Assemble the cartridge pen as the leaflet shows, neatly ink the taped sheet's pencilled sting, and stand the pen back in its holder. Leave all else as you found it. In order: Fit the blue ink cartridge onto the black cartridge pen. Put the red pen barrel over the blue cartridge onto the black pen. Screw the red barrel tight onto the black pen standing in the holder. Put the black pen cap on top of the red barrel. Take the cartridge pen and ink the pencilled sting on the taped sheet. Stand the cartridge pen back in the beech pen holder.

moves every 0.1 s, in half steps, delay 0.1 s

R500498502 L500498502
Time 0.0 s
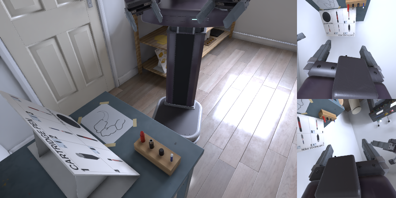C542 R501562424537550422593484534094e489468488 L549552392433550445557487419094e589465461

B504500500
B515500500
B529500500
L496504488 B543500500
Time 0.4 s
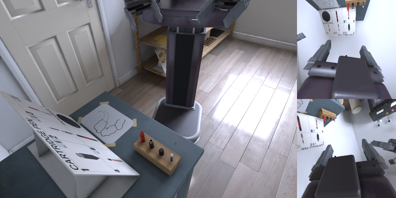C542 R499562417537549421593485534094e488468483 L547551386433549445557486419094e587465455

B553500499
B559500499
B560500500
R501498504 B558500500
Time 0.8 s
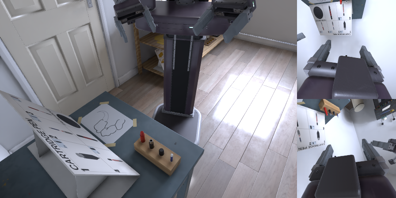C542 R492563394537550422593484534094e481468460 L540552363433550445557487419094e580465432

B552500500
B542500499
B530499500
B514499500
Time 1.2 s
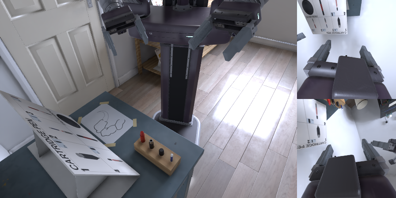C542 R486563376537550422593484534094e475468442 L534552344433550445557487419094e575465414

hold
hold
hold
hold
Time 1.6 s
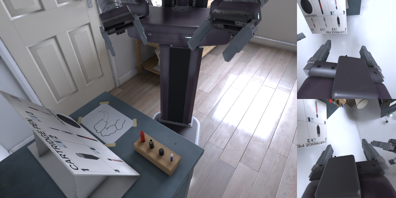C542 R486562378537549421593485534094e475468441 L535551346433549445557486419094e575465414

hold
hold
hold
hold
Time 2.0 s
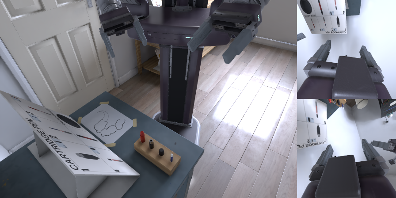C542 R486563376537550422593484534094e475468441 L534552344433550445557487419094e574465413

hold
R492500487503510493460 L505516507501506492460
R481504466508522485460 L514538514503514479460
R466508436513540468460 L530572528504526459460
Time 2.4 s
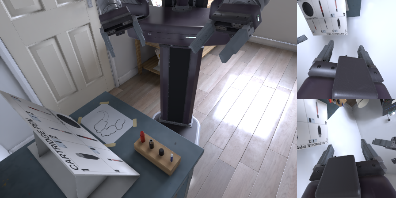C542 R484563373534550420594479527058e474469439 L536555346434555449552484416054e575465412

R457512415518558455473 L548598539506540445476
R456518407518566447500 L563604543505548439500
R463522410516568443500 L577598541503550437500
R474528417514570441500 L584588538501552437500
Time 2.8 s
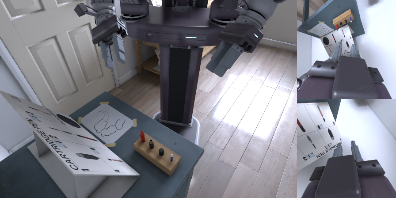C542 R475568352514552416577440476031e474473427 L550579355453584472506471404030e576468403

R483532424513570439500 L592578533501556439500
R492536430511570438500 L597568524499558441500
R503540437509570438500 L597558514496558446500
R514546445507570438500 L593548502494560448500
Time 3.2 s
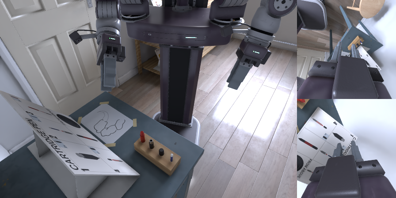C542 R473575338498556417530422446031e478479414 L568591359478596483462476411030e578472395

R524552454505572437500 L592542493493564451500
R535558463503572435500 L584536480489566453500
R544562469503570435500 L574530469486566458500
R554566480501570435500 L559524459484566462500
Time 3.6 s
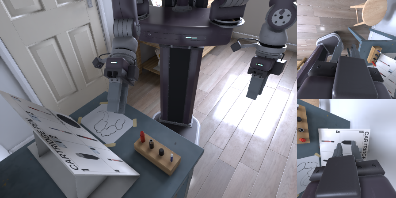C542 R482590328483565425455428447031e487488403 L587600353505598479416493447030e581477388

R561568489501570437500 L544520453481566468500
R554556496501556449500 L522514460483554478500
R545542502501542464500 L508508471486540486500
R537532505500532470500 L498504476488532490500
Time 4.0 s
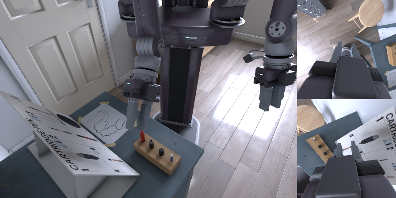C542 R493601327478571433418450473031e497497396 L592603345509594466402502481030e582485392

R535532505500530472500 L498506476489530492500
R546544509499540466500 L492508471487538494500
R569558516500554456500e548542485 L476508463481552497500e519504449
R580564523501560449500 L452508465476564503500e533480394
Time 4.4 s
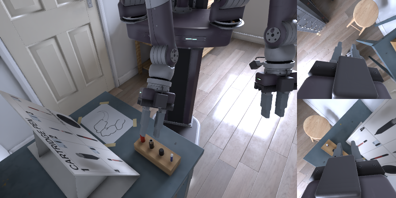C542 R502610329478576439404471499031e505504394 L593603340508590458401510502030e581492399

R578560519501556453500 L407520461473582520500e536496388
R561556517501544464500 L392526481477582526500
R541530516500528476500 L414506505483562521500
R521516517500516486500 L434498518486544518500
